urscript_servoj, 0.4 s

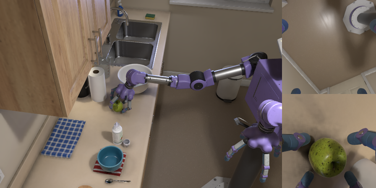R joints 62 6 37 28 -88 72, 891 -345 48, 42 -4 -91, 57 -77 29, 103, tips 0 -61 179, 61 0 179, 0 62 179, -62 0 179. L joints 24 135 129 -72 102 -95, 329 363 384, 0 0 -100, 0 -100 0, 195, tips 0 110 179, 110 0 179, 0 -110 179, -110 0 179. Camera 888 1013 1376, -8 -73 -67, -99 10 2
servoj([1.0816, 0.1064, 0.6426, 0.4969, -1.5411, 1.2552]) # right
rq_move(120) # right
set_thumb([0.000, -0.061, 0.179]) # right
set_index([0.061, 0.000, 0.179]) # right
set_middle([0.000, 0.062, 0.179]) # right
set_ring([-0.062, 0.000, 0.179]) # right
servoj([0.4202, 2.3566, 2.2496, -1.2626, 1.7886, -1.6663]) # left
rq_move(0) # left
set_thumb([0.000, 0.110, 0.179]) # left
set_index([0.110, 0.000, 0.179]) # left
set_middle([0.000, -0.110, 0.179]) # left
set_ring([-0.110, 0.000, 0.179]) # left

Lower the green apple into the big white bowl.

servoj([1.1001, 0.1053, 0.5824, 0.4730, -1.4835, 1.2306]) # right
set_thumb([0.000, -0.062, 0.179]) # right
set_index([0.061, 0.000, 0.178]) # right
set_middle([0.000, 0.061, 0.179]) # right
